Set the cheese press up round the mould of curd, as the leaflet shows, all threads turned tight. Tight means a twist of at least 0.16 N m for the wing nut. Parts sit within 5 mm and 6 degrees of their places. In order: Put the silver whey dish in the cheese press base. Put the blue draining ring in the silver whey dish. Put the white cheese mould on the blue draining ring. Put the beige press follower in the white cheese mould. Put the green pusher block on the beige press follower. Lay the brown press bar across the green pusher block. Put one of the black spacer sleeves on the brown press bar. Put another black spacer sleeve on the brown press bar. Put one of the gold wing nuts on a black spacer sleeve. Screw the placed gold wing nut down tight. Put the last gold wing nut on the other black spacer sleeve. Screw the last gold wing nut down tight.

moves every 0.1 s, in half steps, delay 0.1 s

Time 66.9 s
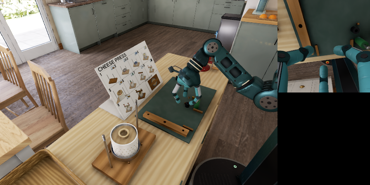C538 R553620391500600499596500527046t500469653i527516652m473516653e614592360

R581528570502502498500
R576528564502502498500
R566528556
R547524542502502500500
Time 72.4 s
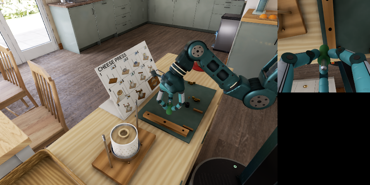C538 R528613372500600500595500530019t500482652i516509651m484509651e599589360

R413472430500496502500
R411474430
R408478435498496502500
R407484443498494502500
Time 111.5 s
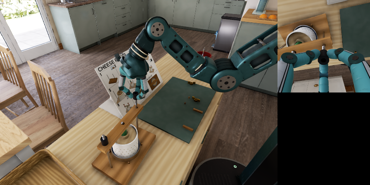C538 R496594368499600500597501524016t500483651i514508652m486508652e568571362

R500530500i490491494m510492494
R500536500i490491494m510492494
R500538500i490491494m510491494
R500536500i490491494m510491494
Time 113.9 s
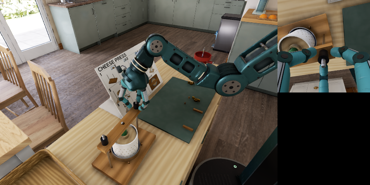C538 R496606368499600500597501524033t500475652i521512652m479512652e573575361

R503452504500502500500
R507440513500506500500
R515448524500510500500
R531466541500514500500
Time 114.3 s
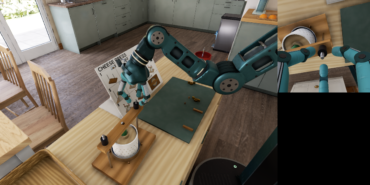C538 R496598369499600500597501522039t500472652i524514652m476514652e570573362

R546488558500518500500t500500501
R559510570500520498500
R566524577500522498500
R570532578500522498500
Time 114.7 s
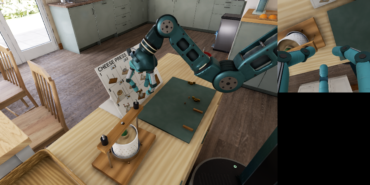C538 R505594380499600500599501510040t500472653i524514652m476514652e575575367

R570534578500522500500
R568536576502522500500
R568538576502522498500
R568536576502522498500
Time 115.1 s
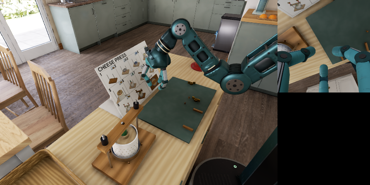C538 R520601396499600500600501494040t500472653i524514652m476514652e586582371

R569538578500522500500
R570538576500522500500
R568538576500522500500
R568538576502522500500
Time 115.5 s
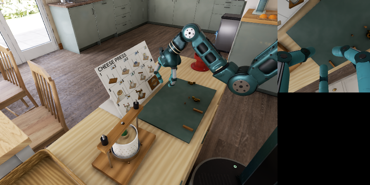C538 R534609413499600499597501478040t500472653i524514652m476514652e597585374

R568538576502522498500
R568538574502522498500
R568540576500522500500
R568540576500522500500
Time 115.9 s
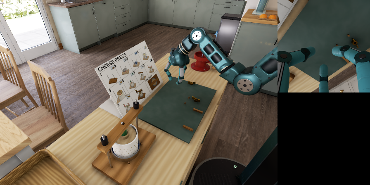C538 R549617429500600500593500462040t500472653i524514652m476514652e604587376

R568538576502522500500
R568538576502522500500
R568540574502522500500
R568540574502522498500
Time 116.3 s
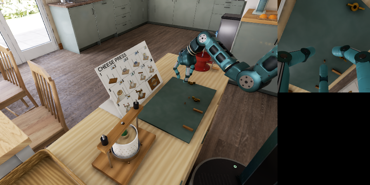C538 R563626445499600499585500448040t500472653i524514652m476514652e609587380

R565540573502522498500
R560540566502520500500
R552538555502516500500
R537530542500512500500
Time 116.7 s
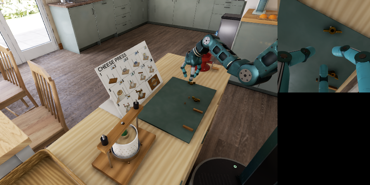C538 R577634460500600499576500435040t500472653i524514652m476514652e612585387

R524520528500508500500
R513512516502504500500
R507508507502502500500
R503504504
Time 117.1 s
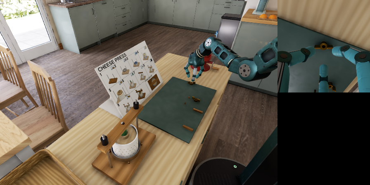C538 R583639467500600499572500430040t500472653i524514652m476514652e613583391

hold
hold
hold
R498522498
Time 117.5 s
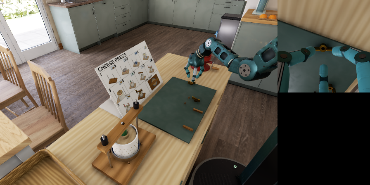C538 R583640467500600500572500430040t500472653i524514652m476514652e614583391

R495544497
R498548498
R498536500
R500524500
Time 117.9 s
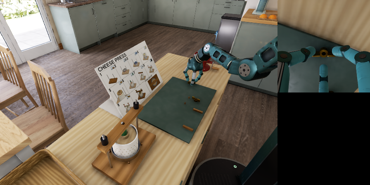C538 R583648467500600500572500430040t500472653i524514652m476514652e613583391

R500514498
R500506500
hold
hold
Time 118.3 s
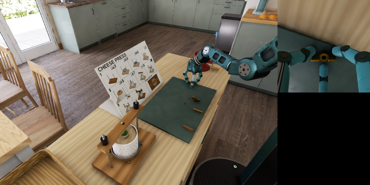C538 R583650467500600500572500430039t500472653i524514652m476514652e613582392

Rt500503500i498499500m502499500
Rt500509500i493496500m507496500
Rt500513500i490494500m510494500
Rt500512500i490494500m510494500
Rt500506500i496497500m504497500
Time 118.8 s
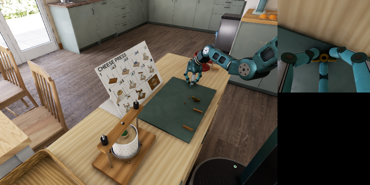C538 R583650467500600500572500430022t500483653i517510653m483510653e613582392

Rt500501500i495497500m501500500
Rt500506497i494496497m507496497
Rt500513493i485492491m516491491
Rt500519490i479488486m523486485
Rt500518490i478487485m524486484
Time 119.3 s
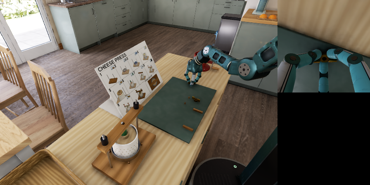C538 R583650467500600500572500430015t500486652i514508652m485509653e613582392

R500498500m525485483
R500486500t500517490i478487485
R500472500
R500462500
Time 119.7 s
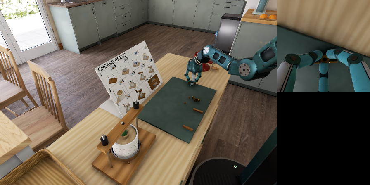C538 R583650467500600500572500430013t500488652i513508652m485509652e613582392

R500460500
R500466500
R500476500
R500488500
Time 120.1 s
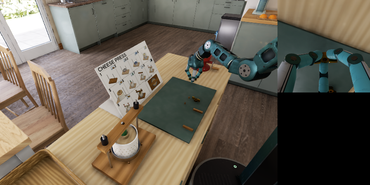C538 R583642467500600500572500430013t500488651i513508652m485509652e613583391

Rt500516491i477488485
Ri477488485
Ri477489485
R498498498i477489485
R484486483500494500500i477489485
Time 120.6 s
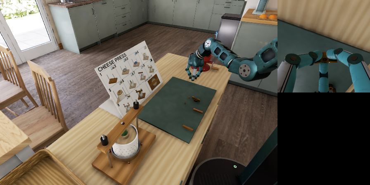C538 R583640467500600500572500430013t500488652i513508652m485509652e613583391

R469472465500486500500i477489485m526485483
R452460444500478498500i477489485
R439456430500474498500i477489485
R431456422500472500500i477489485m526486483
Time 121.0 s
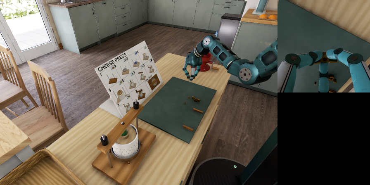C538 R575634458501600500579500439013t500488652i513508652m485509652e612585387

R431458420498470500500i477489485
R431460420498470498500i476490485
R429458420498470498500i476490485m526486482
R427460421498470500500i476490485
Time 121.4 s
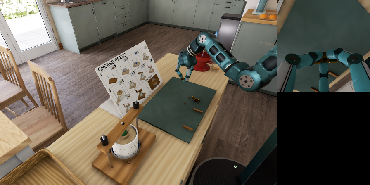C538 R561625442501600500590499457013t500488652i513508652m485509652e609587380

R429460420498470500500i476490485
R429460420498470500500t499516491i476490485m525486483
R429460420498470500500t499516491i476490485
R429460420498470498500t499516491i476490485
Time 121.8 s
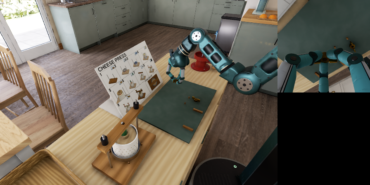C538 R546617425502600500598499478013t500488652i513508652m485509652e603587377

R427460421498470498500i476490485
R427460421498472500500t499516492i476490485m526486483
R427462419500472500500t499516492i476491485m526486483
R429462418500470500500i476491485m526486483
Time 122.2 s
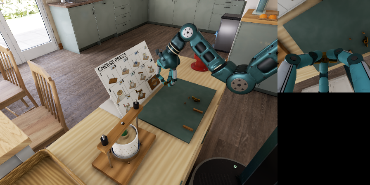C538 R530608408502600500600498499013t500488652i513508652m485509652e594584375

R429460420498470500500t499516491i476491485m526486483
R429460420498470500500t499516491i476491485m526486483
R427462421500470498500t499516491i476491485m526486483
R427462421500470498500t499516491i476491485m526486483
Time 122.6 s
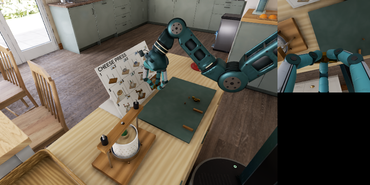C538 R515600391503600501598497521013t500488652i513508652m485509652e583579372

R429462420498472500500t499516491i475491485m526486483
R434466425498474500500t499516491i475491485m526486483
R442470434500476500500t499516491i475491485m526486483
R455478450500482502500t499516491i475491485m526486483
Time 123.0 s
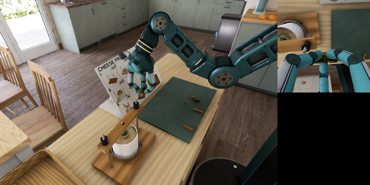C538 R501593375504600501591496540013t500488652i513508652m485509652e570571367

R469486467500488502500t499516491i475491485m526486483
R482492481498492500500t499516492i475492485m526486483
R492494489t499516492i475492485m526486483
R497496496t499516491i475492485m526486482
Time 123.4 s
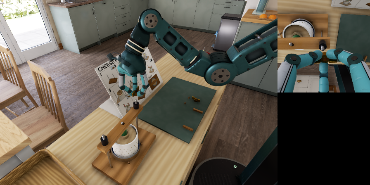C538 R495590368504600501588496548013t500488652i513508652m485509652e564566364

Rt499516491i475492485m526486482
R500500500t499516491i475492485m526486482
Rt499516491i475492485m526486482
R500502500t499516491i475492485m526486482
R500512500500498502500t499515491i475492485m526486482
R502522500t499515491i475492485m526486482
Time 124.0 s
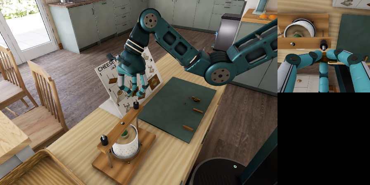C538 R495590368504600501588496548013t500488652i513508652m485509652e563566364

R502522500500500502500t499515491i475492485m526486482
R500520500500500502500t499515492i475492485m526486482
R500518500500500502500t499515492i475492485m526486482
R500518500t499515492i475492485m526486482
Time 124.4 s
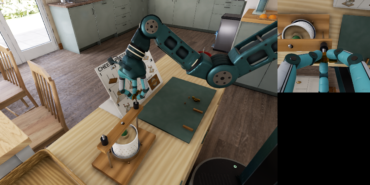C538 R495595368502600501587498549013t500488652i513508652m485509652e565568364

R500518500t499515492i475492485m526486482
R500518500t499515492i475492485m526486482
R502516500t499515492i475492485m526486482
R500516500t499515492i475492485m526486483
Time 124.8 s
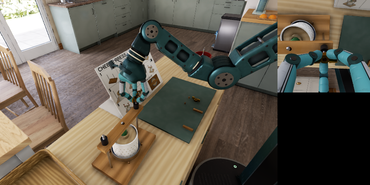C538 R495598368502600502587498549013t500488652i513508652m485508652e567570364

Rt499515492i475492485m526486483
Rt499515492i475493485m526486482
Rt499515492i475493485m526486482
Rt499515492i475493485m526486482
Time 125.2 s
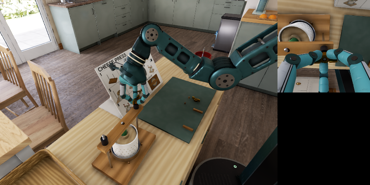C538 R495600368502600501587498549013t500488652i513508652m485509652e568570363

Rt499515492i475493485m526486482
Rt499515492i475493485m526486482
Rt499507497i487496494m514493493
Rt500501500i499500500m501500500
Rt500499500i501500500m499500500
Rt500499500i501501500m499500500
Rt500498499i501501499m499501499
Rt500497499i502501499m499501499
Rt500490500i507504500m493504500
Rt500485501i512507501m487507500
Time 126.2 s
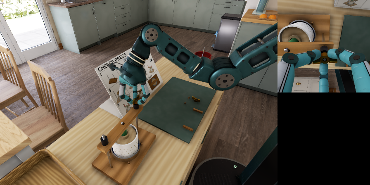C538 R495600368502600501587498549021t500484652i516509652m482510652e567570363

Rt500483501i513508501m487508501
R500500500m492504500
hold
hold
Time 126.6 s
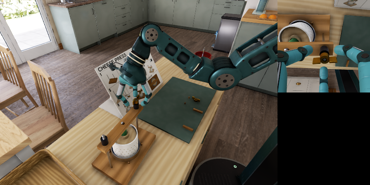C538 R495600368502600501587498549052t500466653i529517653m469518653e568570363

R505500505497500505500
R516500509493500514500
R522500518488500521500
R517500525486498523500
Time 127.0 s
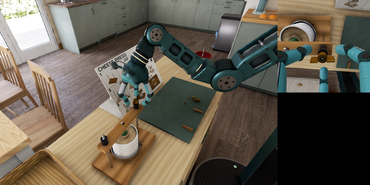C538 R497600369495600498587505549054t500465653i530518653m469518652e570573364

R513500532489496518500
R511502535494496509500
R514502530498496502500
R523502524500496500500
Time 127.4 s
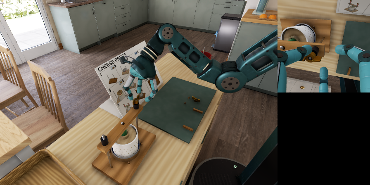C538 R499600375484598491585518550054t500465653i530518653m469518652e578577368

R531500514500496500500
R535500503500496498500
R533500489500496498500
R526500478500496498500
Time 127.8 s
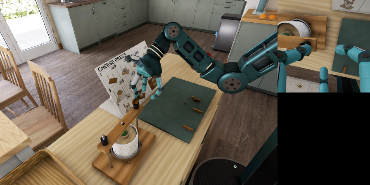C538 R505600377485598491583518553055t500463653i530518653m469518652e581579370

R518500470500496500500
R507500464500496500500t500502499
R495502464500494500500
R482500469
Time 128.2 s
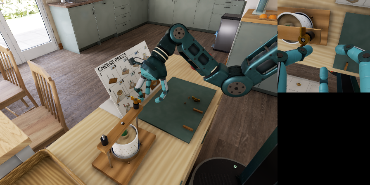C538 R508600372485598490582518554053t500467652i530518653m469518652e584581367

R471500477500496500500t500498501
R465500487500496500500t500497501
R463500499500494500500t500496501
R464500513t500496501
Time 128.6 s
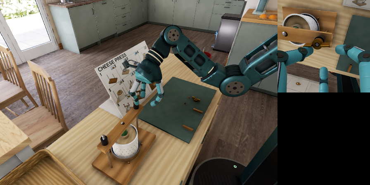C538 R503600367486598490580518557052t500467652i530518653m469518652e580580366

R473500526500496500500t500496501
R482500534
R493500538500496500500
R505500538
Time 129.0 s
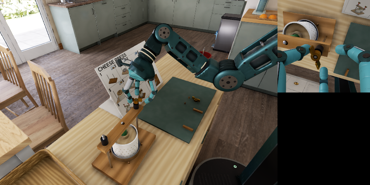C538 R498600372486598489578517560056t500462653i530518653m469518652e576576369

R517500533500496500500
R527502523500496500500t500502500
R533502512t500504499
R536500499500496500500t500505499
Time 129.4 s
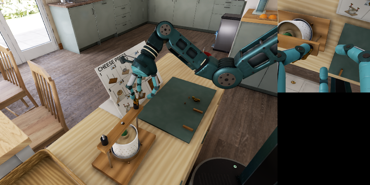C538 R501600378486598489576518562057t500460653i530518653m469518652e577576372

R534500487t500506499
R528500476500496500500
R516500466500496500500t500504499
R503500463500494500500
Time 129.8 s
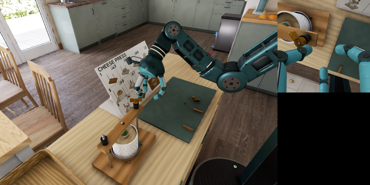C538 R507600376486598489575518564053t500466652i530518653m469518652e581579371

R491502465500494498500
R478502470t500498500
R467500480500496500500t500496501
R464500491500496500500t500495501
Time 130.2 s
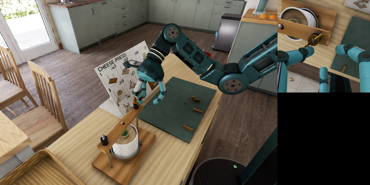C538 R505601369487598488573517566051t500469651i530518653m469518652e580579368

R464500505500496500500t500494501
R467500517500496500500t500495501
R473500528500496502500t500496501
R483500536500496502500
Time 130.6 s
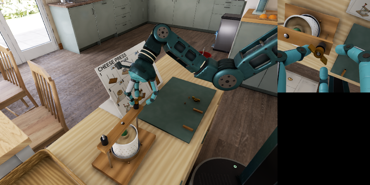C538 R498600370488598488571517568055t500464652i530518653m469518652e575575369

R498500539
R511500537500496500500
R522500528t500502500
R530500518502496500500t500503500
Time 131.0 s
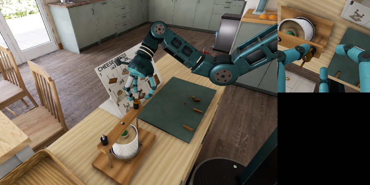C538 R498601377488598487569518571057t500460653i530518653m469518652e573573373

R527500511t500505499
R515500505t500506499
Rt500506499
Rt500505499
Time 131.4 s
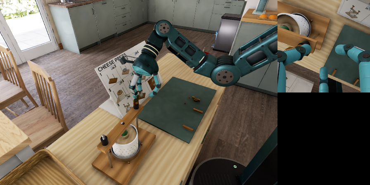C538 R502601380488599488568517571055t500463653i530518653m469518652e576574374

hold
hold
Rt500503499
R509500496500498500500
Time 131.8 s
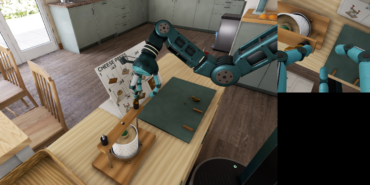C538 R502601380488599488568517571054t500465653i530518653m469518652e576574374

R521500492
R527500482498496500500
R524500475498494500500t500501500
R512500467
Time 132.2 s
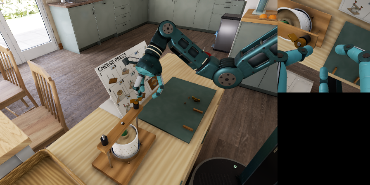C538 R506601377488598487566518573052t500468652i530518653m469518652e578576373

R499500464500496500500t500499501
R487500466502496500500t500497501
R476500472502496500500t500496501
R466500482500494500500t500495501
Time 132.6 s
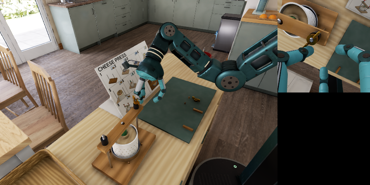C538 R505601371488599487565517574051t500469652i530518653m469518652e578577370

R462500495t500495501
R463502509500496500500t500495501
R467500521500496500500
R477500529500496500500t500497500
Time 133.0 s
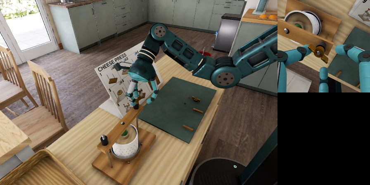C538 R498601370489599487562517577054t500464653i530518653m469518652e573574370

R489500535
R501500538500498500500
R513500536500496500500t500502500
R523500526t500503499
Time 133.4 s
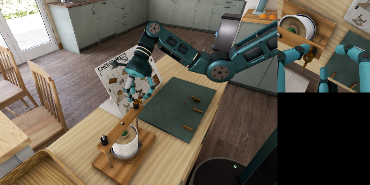C538 R497601377490599486560517578057t500460653i530518653m469518652e570570374

R532500516500496500500t500505499
R536500505500496500500t500506499
R535500493500496500500t500506499
R529502480500496500500t500505499
